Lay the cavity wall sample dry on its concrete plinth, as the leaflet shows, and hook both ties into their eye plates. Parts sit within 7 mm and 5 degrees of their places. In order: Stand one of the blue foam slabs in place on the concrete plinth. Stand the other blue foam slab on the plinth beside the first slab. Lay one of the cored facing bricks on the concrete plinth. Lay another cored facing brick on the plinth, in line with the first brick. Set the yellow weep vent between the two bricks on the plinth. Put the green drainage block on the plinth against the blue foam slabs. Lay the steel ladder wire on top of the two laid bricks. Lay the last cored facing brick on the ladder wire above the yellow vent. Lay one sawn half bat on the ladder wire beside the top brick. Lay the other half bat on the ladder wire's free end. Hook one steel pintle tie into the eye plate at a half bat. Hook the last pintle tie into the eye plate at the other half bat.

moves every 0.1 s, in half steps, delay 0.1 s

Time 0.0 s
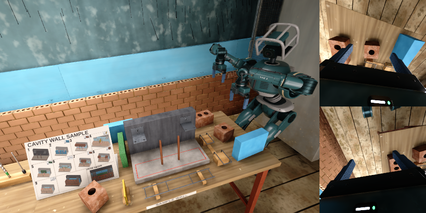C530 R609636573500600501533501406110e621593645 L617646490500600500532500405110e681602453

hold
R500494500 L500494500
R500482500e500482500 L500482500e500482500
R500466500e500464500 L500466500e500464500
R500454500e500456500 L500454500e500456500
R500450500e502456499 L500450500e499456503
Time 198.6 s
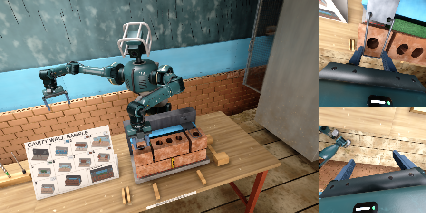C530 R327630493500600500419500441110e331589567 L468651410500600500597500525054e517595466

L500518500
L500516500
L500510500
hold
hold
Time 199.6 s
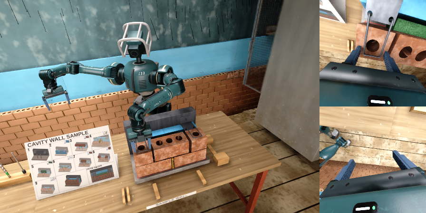C530 R327630493500600500419500441110e331589567 L468655410500600500597500525066e517597466

L500468500
L504444509e506470508
L510426524e521458515
L517420541500500500540e536458518
L521424552500500500540e549462523
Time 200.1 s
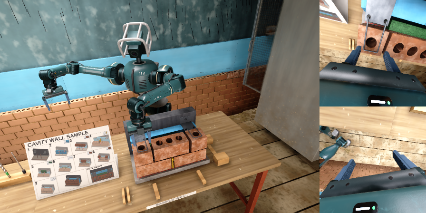C530 R327630493500600500419500441110e331589567 L469644412500600500597500525066e519591468

L521438550500500500539e543470521
L516452539
L510472524
L504490509
hold
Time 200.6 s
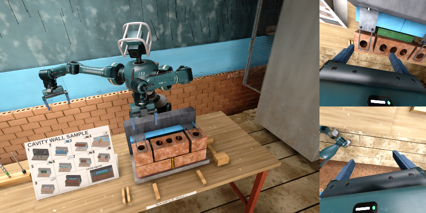C530 R327630493500600500419500441110e331589567 L473628423500600499597501525107e529584473

L500500500
hold
hold
hold
hold
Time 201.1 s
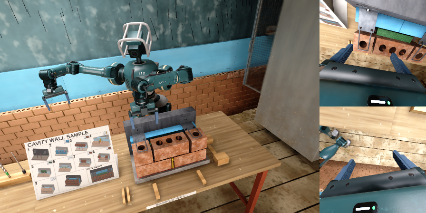C530 R327630493500600500419500441110e331589567 L473628424500600500597500525110e529584473

hold
hold
hold
hold
hold
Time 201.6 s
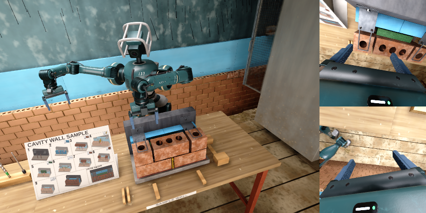C530 R327630493500600500419500441110e331589567 L473628423500600500597500525110e529584473

done
